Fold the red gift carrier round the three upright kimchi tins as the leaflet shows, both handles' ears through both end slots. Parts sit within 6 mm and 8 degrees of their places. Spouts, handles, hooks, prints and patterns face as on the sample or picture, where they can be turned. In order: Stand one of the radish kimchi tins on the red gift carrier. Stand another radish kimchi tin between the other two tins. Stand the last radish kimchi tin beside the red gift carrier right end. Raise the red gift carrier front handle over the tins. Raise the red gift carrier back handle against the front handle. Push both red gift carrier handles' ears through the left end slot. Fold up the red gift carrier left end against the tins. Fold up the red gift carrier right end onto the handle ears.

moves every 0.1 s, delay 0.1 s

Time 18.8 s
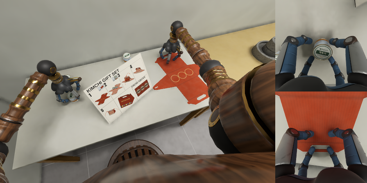C561 R569702447502600498403502526074t500453679i546500679m499547679r453500679e595624348 L384696354500600500587500450079t500548679i551500679m500449679r449500679e358635253

R496502470499495500500e513514483 Lt500494500i488500500m500511500r512500500
R494501468499495499500e514515481 Lt500495498i494500498m500507497r507500497e498497503
R493501467499494499500m501500500e511516480 Lt500488494i485500493m500518492r518500492
R490501466499494500500e508516480 Lt500480490i476500488m499527486r528500486
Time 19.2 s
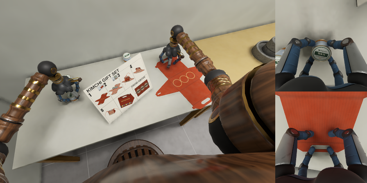C561 R568701435503600498402503519074t500453679i546500679m500546679r453500679e602631339 L384696354500600500587500450064t500541679i541500678m501458679r457500679e358635253

R487502465499494500500 Lt500479490i475500488m498528486r529501486
R486501465499495500500i502500501 Lm498529487
R487501465499495500500m501501500 Lr529501487
R488502467499495500500 L500499499
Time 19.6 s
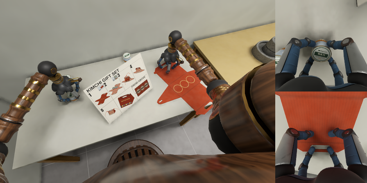C561 R562702421503600498401503510073t500453679i546500679m500546679r453500679e606638329 L384697354500600500587500450061t500540678i540500677m501459678r459499678e358634253

R489501469499495500500
R489501472499495500500r501500500
R490502475499496500500i502500501
R492502478499497500500
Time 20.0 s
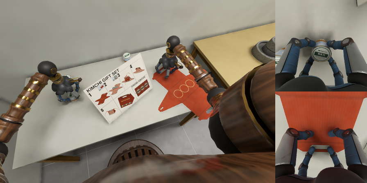C561 R558702409503600498400503503074t500453679i547500679m501547679r453500679e607645320 L384697354500600500587500450061t500540678i540500677m501459678r459499678e358634254

R494501481500497500500m499500500
R496501488
hold
Lm497529487r529502487
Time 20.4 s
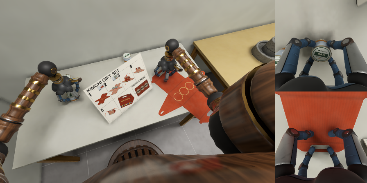C561 R555702403503600498400503500074t500453679i546500679m500547679r454500679e607648316 L384697354500600500587500450061t500540678i540500677m501459678r459499678e358634254

hold
hold
R500498498r499500500 L500495499
R500494498i503500501e503494505 L500491499
R501487499500500500500i501500500e510487510 L500484499500502500500
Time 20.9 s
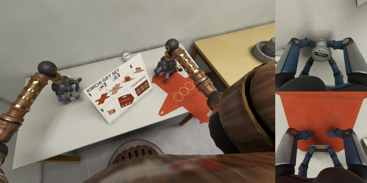C561 R555701402503600498400503500074t500453679i547500679m500547679r454500679e607648316 L384696354500600500587500450061t500540678i539500677m501459678r458500678e358634254

R502480500i499500499e515480514 L501478499500504500500
R504475502e520473517 L501471499500508500500
R508472505500502500500e524466520 L502467499500512500500e488481508
R513470509500504501500e525461521 L506466499500515500500e481469511
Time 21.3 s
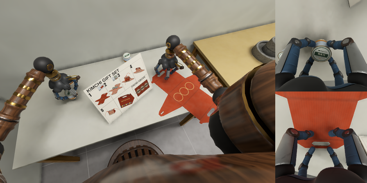C561 R556694403503600498400503500074t500453679i547500679m500547679r453500679e614640320 L385687354500600500583500445061t500540678i539500677m501459678r458500678e355631255

R517469513500505501500e523460520 L511465499500518500500i476500490m496528487e481464514
R521468515500507501500e519463517 L516463499500519499500e487470516
R523468517500508501500e517463515 L520462499500519499500e491473518
R524468518500509501500e513469513 L522461499500519500500e489461521
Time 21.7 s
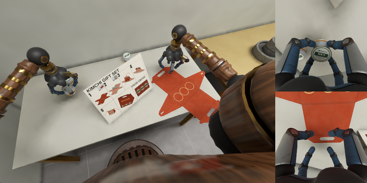C561 R563681408503600498400503508074t500453679i547500679m500547679r453500679e624624327 L389672354500600500566500425061t500540678i539500677m500459678r458500678e348618259

R524469518501509501500e508475510 L523462499499519500500e490460522
R523469517501509501500e510470511 L523462499499519499500e496470522
R524468517501509500500e510467512 L523462499500519499500e500477521
R524468518501509500500e505474511 L523461499500519499500e501478521
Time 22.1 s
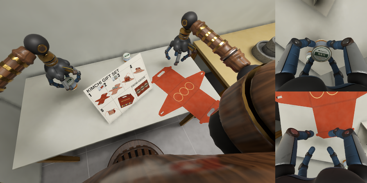C561 R573668416501600498402501521074t500453679i547500679m500547679r453500679e630610331 L399656354500600500542500409061t500540678i539500677m500459678r458500678e344603267

R523469517501509500500e501480510 L523461499500519500500e503477522
R522469517500509500500e500481510 L522463500500519500500e503475522
R521470516500509501500e502474510 L522464499500519500500e499459521
R520472515501508500500e505468509 L525466499499518499500e499445521
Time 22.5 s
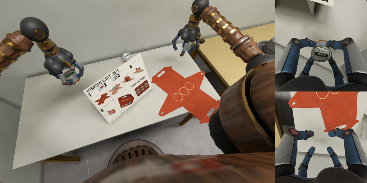C561 R583655425501600499406501535074t500453679i547500679m500547679r453500679e632600334 L409640354500600500514500401061t500540678i539500677m500459678r458500678e344593275

R518475513501507500500e502473508 L529469498499519499500e501440522
R512482509501505500500 L533475498500519499500t500479490i477501490r530502486e508451522
R507488505501503500500 L536480499500519500500e513470525
R503494502 L539486499500519500500e519487528
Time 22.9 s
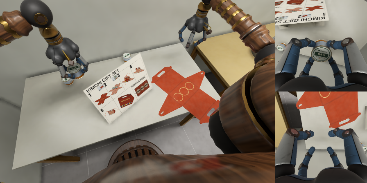C561 R591645431500600499410500544074t500453679i547500679m500547679r453500679e634590337 L422627354500600500485500401061t500540678i539500677m500459678r458500678e345569284

L542490499500519499500e522495530
L543493499500519499500e523496530
R499501497 L543499498500519499500e525502529
L543497499500519499500e526500529
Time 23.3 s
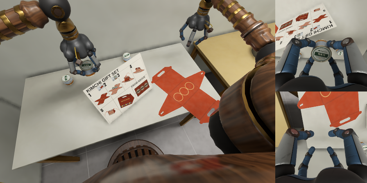C561 R592643431500600500411500545074t500453679i547500679m500547679r453500679e634588337 L440622354500600500457499410061t500540678i539500677m500459678r458500678e354564297

L543499498500519500500e529499529
L543500498500519500500e531500529
L544498499501519499500
L543499499501519499500i478502490
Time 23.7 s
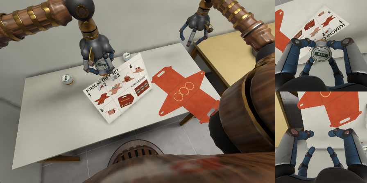C561 R592643431500600500411500545074t500453679i547500679m500547679r453500679e634589337 L459622354499600499433499426061t500540678i539500677m500459678r458500678e366563309

L543499498500519500500
L543501498500519500500e535499524
L543504498500519499500e534500521
L541507499500519499500
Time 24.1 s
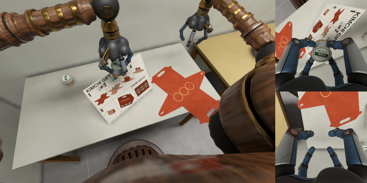C561 R591643431500600500411500545074t500453679i547500679m500547679r453500679e634589337 L478623354499600499414499448061t500540678i539500677m500459678r458500678e381563320

L540510498501519499500
L539515498501519499500
L538519498501519499500
L536523498500519500500e533512512
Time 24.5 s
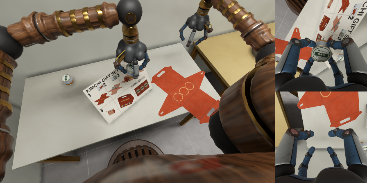C561 R591643431500600500411500545074t500453679i547500679m500547679r453500679e634589337 L496628354500600499403500475061t500540678i539500677m500459678r458500678e396566328

L535524499501519500500e534509511
L534525498501519499500e533512509
L534525498501519499500e531515507
L533525498500519499500e532514506
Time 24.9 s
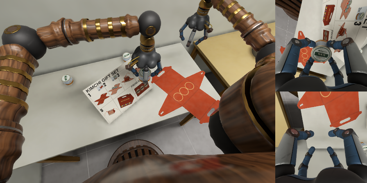C561 R591643431500600500411500545074t500453679i547500679m500547679r453500679e634589337 L512638354499600499400499505061t500540678i539500677m500459678r458500678e411571333

L534525499500519499500e533514505
L534526499501519499500i478503491e534520503
L534526499501519499500e536520502
L534525498501519500500
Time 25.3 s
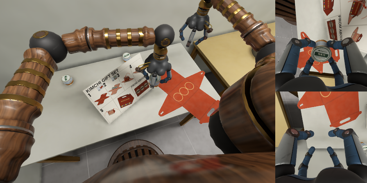C561 R591643431500600500411500545074t500453679i547500679m500547679r453500679e634589337 L527650354500600499406500533061t500540678i539500677m500459678r458500678e425578335

L534525498501519500500
L534525498501519499500
L534525499501519499500
L534525499501519499500
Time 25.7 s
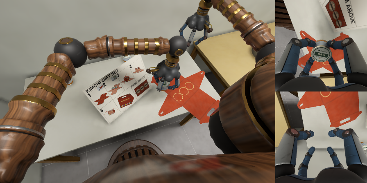C561 R591643431500600500411500545074t500453679i547500679m500547679r453500679e633589337 L543662354499600499420500559061t500540678i539500677m500459678r458500678e441584335

L534526499501519499500e538509494
L533525499501518499500e538508493
L533524499501518499500e538509491
L531524498501519499500e536512489
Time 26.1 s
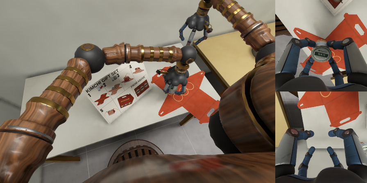C561 R591643431500600500411500545074t500453679i547500679m500547679r453500679e633589337 L558674354499600499440500580061t500540678i539500677m500459678r458500678e457588333

L529522499501519499500e536510488
L525519499501517499500e531509488
L520516499501515499500e526508489
L513512499501511499500e520505492
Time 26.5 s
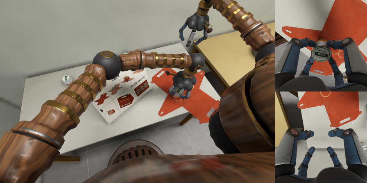C561 R591644431500600500411500545074t500453679i547500679m500547679r453500679e633589337 L571685354499600499465500594061t500540678i539500677m500459678r458500678e472592328

L508506500501506499500
L503501500
hold
hold
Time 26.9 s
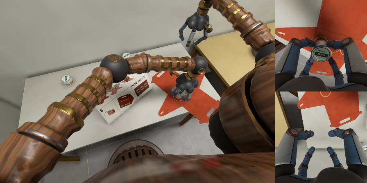C561 R590643431500600500411500545074t500453679i547500679m500547679r453500679e633589337 L575689354499600500475500597061t500540678i539500677m500459678r458500678e477594326

hold
hold
R500498498 L500498498500501500500
L499498498
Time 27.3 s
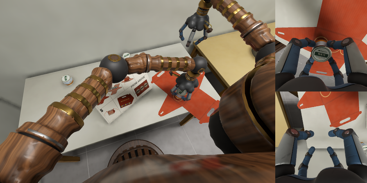C561 R591643431500600500411500545074t500453679i547500679m500547679r453500679e633589337 L575689354500600500475500597061t500540678i539500677m500459678r458500678e477594326

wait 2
Li479503491r531501485
hold
L499499498
L499502498
L498506498
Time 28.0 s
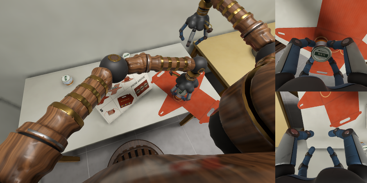C561 R591643431500600500411500545074t500453679i547500679m500547679r453500679e633589337 L575689354500600500476500597061t500540678i539500677m500459678r458500678e477594326

L498511498
L498513499501499499500
L499512499
L499508498500500500500
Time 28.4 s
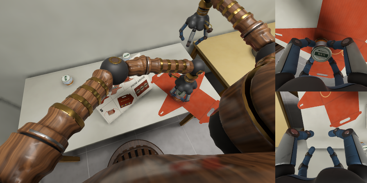C561 R591643431500600500411500545074t500453679i547500679m500547679r453500679e633589337 L575693354500600500475500597061t500540678i539500677m500459678r458500678e477596325

L499504498
hold
L499499499
hold
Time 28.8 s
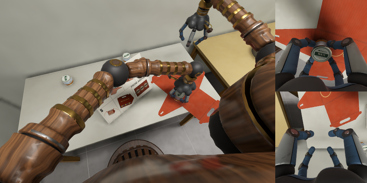C561 R591643431500600500411500545074t500453679i547500679m500547679r453500679e633589337 L574696354500600500476500597061t500540678i539500677m500459678r458500678e478598324

hold
Rt500497500i502500500m500502500r498500500 Lt500482492i483502494m497523491r525501489
Rt500492500i508500500m500508500r492500500 L500497498t500493497i494501498m499509497r510501496
Rt500490500i509500500m500510500r491500500 L499494498t500501500i501500500m500499500r499500500
Rt500493500i508500500 L499490499t500501500
Rr496500500 L499482499t500501500i501500500m500498500r499500500
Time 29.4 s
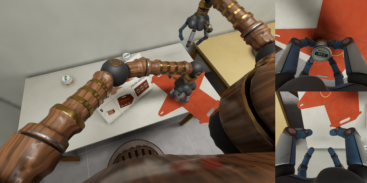C561 R591643431500600500411500545090t500445679i554500679m500554679r446500679e633589337 L574695354500600500475500597064t500542678i541500677m500458678r457500678e477598324

L498473499t500502500i502500500m500498500r499500500e499486505
L493467500t500506500i505500500m500495500r495500500e493482508
L487464501t500512500i513500500m500489500r489500500e487481510
L478464502t500516500i518500501m500484500r484500500
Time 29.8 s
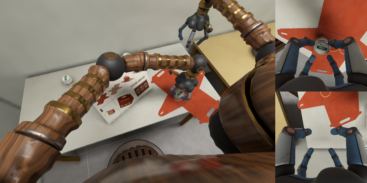C561 R591643431500600500411500545094t500443679i557500679m500557679r444500679e633589337 L573684354500600500475500597072t500546678i544500678m500454678r454500678e474592327

L470464504t500518500i520500501m500481500r481500500
L463465505499498500500t500516500i518500501m500483500r483500500
L459466506499497500500r489500500
L458466506499496501500e462484508
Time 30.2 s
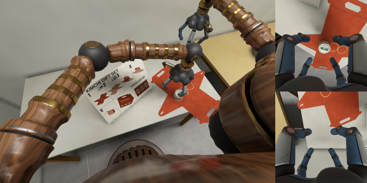C561 R591643431500600500411500545094t500443679i557500679m500557679r444500679e633589337 L559668356501600501474500596112t500566679i566500679m500434678r434500679e460585333

L458466506499496501500e465480507
L459466505499495501500
R499499498 L458466505499494501500
R493501499 L458466506499494501500
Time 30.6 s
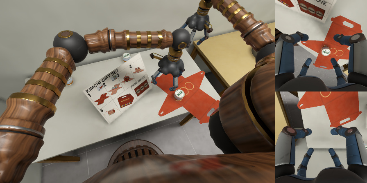C561 R591643431500600500411500545094t500443679i557500679m500557679r444500679e633589337 L544655359501600501468500595118t500569679i569500679m500431678r431500679e442577336

R485504501501500501500 L458466506500494501500e464483499
R474510504 L458466506500494501500e466482498
R464514505502500502500 L458466506499494500500e468483497
R455517506503500502500 L457468506499494500500e466484495
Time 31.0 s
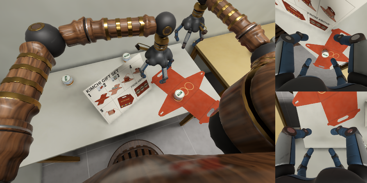C561 R583647433498600501411498545094t500443679i557500679m500557679r443500679e631591339 L524639362500600501459499591119t500569679i570500679m500431678r431500679e424570336

R452518507503500502500 L456468507499495501500
R450519507503500502500e475514516 L455472506499495501500
R450518508503500503500e475511514 L454476507499494500500
R451519507503500503500e474512514 L451484506499494500500
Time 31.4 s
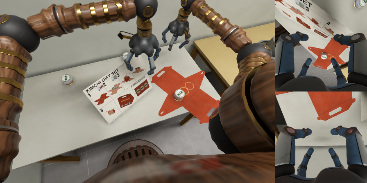C561 R562655436495600505411494545094t500443679i557500679m500557679r443500679e622596344 L505626365501600501451500587119t500569679i570500679m500431678r431500679e408563332

R451520507504500503500e473514514 L449489507500494501500
R451519507504500503500e472514514 L448493508500494501500
R451519507503500503500e470512514 L448497508500494500500
R452517506503500503500 L447499507500495500500
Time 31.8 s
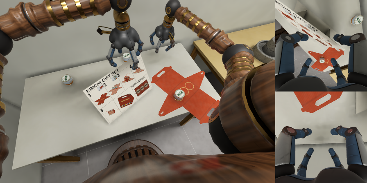C561 R541664440491599509411488545094t500443679i557500679m500557679r443500679e612602350 L483622369500600501444500583119t500569679i570500679m500431678r431500679e391560326

R454516505503500502500 L447500507500495501500
R456514502503500502500 L448501507499494501500e469502480
R458512501503499502500 L448503507500494501500e470502479
R459511500 L449508507500494501500e472506479
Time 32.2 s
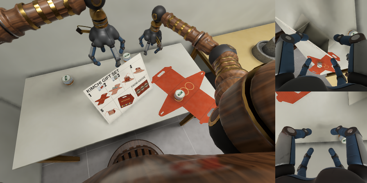C561 R521672443488599512412484544094t500443679i557500679m500557679r443500679e600606355 L461623373500600500437500578119t500569679i570500679m500431678r431500679e376562316

R459511500502500501500 L451515506500494500500e475510481
R459510501503500502500 L453522507500494500500
R459510500e470504508 L456526506500494500500
R459510500502500502500e469502508 L458529506500495501500
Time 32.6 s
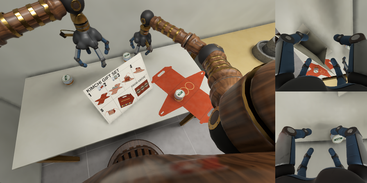C561 R504676444486598514412481543094t500443679i557500679m500557679r443500679e589609359 L440630376501600500430501572119t500569679i570500679m500431678r431500679e364565307

R459511500502500502500e468503507 L459532505501495501500
R462511500502500502500e469503506 L460533505501494500500
R466509499502500501500 L460533505500494500500
R476506499502500501500 L459533506500494501500
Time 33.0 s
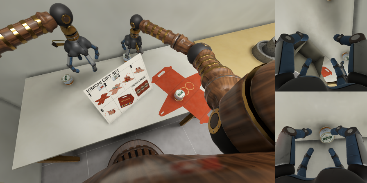C561 R487682445484597516412478543094t500443679i557500679m500557679r443500679e577610362 L422645379501600500424501565119t500569679i570500679m500431678r431500679e357573299

R485503499 L460533505501494501500e492517487
R494501500 L460532505501494501500e493515488
L461532505501495500500e495515490
L461533506501494500500
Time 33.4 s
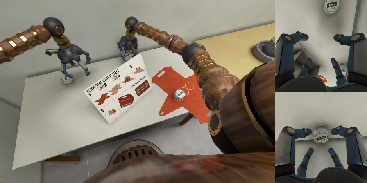C561 R481684445483597518412477543094t500443679i557500679m500557679r443500679e571610362 L404660382500600499419501559119t500569679i570500679m500431678r431500679e353580292

L461533506501494501500
R501499498 L460532506501494501500
L460530506500494501500
L460525506501494501500e502511498
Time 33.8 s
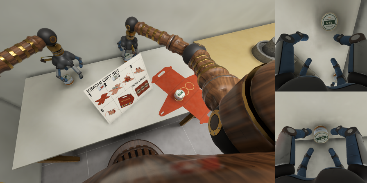C561 R481684445483597518413477543094t500443679i557500679m500557679r443500679e571611362 L387675385501600500414501551119t500569679i570500679m500431678r431500679e351587288

L460520506501495501500e503508501
L463513505501495501500e503506502
L469508504501496500500e503504503
L478503503501497500500
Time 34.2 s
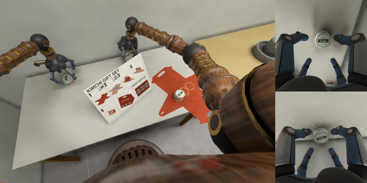C561 R481684445483597518413477543094t500443679i557500679m500557679r443500679e572611362 L370683388500600500410501544119t500569679i570500679m500431678r431500679e352591287

L487501501500498501500
L495500500
hold
hold
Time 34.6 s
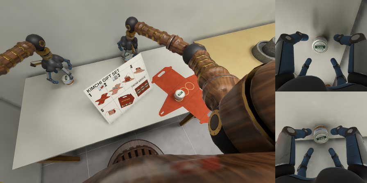C561 R481684445483597518412477543094t500443679i557500679m500557679r443500679e571611362 L365684389500600499409500542119t500569679i570500679m500431678r431500679e352591287

hold
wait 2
R501499500
R502499500 L502499500
hold
